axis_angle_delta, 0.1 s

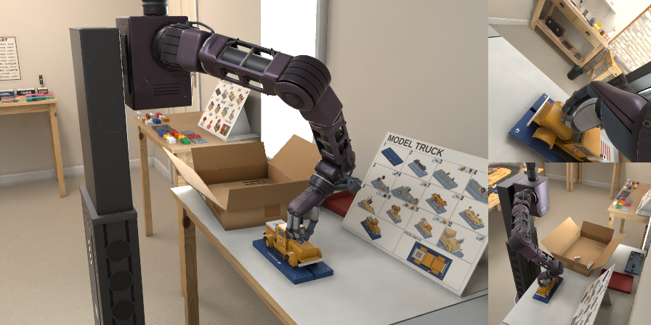R 283 -352 84, -1 0 -100, -100 -1 1, 4, tips 13 33 103, 19 49 105, 5 49 105, -8 33 54, -18 33 49. Base. Camera -269 -1260 575, 39 88 -28, 91 -41 -1

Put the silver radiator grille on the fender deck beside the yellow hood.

position: 0.0 0.0 0.1; gripper: 1.2; thumb: 0.0 -0.6 0.2; index: 0.0 0.2 0.1; middle: 0.0 0.2 0.1; ring: 0.0 0.0 0.1; little: 0.0 0.0 0.1
base: 0.0 0.0 0.0
